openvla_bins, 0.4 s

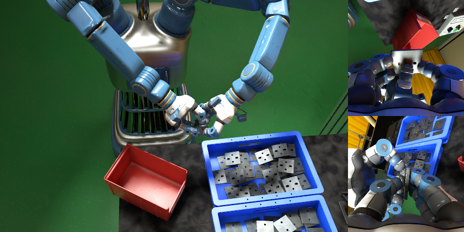R 78 30 1012, 76 62 21, -64 66 40, 0, tips 0 -11 115, 15 11 120, -15 10 120. L 100 29 1013, -64 65 40, 14 62 -77, 40, tips 0 31 108, 15 -31 111, -15 -31 110. Camera 1637, 0 -59 -81

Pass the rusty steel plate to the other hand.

127 128 128 128 128 128 0 128 127 129 128 128 128 128 128 128 127 128 128 128 128 128 85 128 141 135 127 114 135 129 121 131
